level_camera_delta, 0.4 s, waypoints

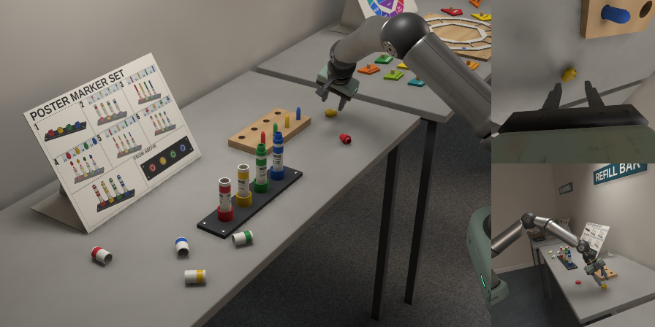R 243 882 1853, -3 86 51, -82 -31 47, 45. Base. Camera 1712, -1 51 86, 100 1 0

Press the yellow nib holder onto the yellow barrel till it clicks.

R507492501473533530500 B500500500
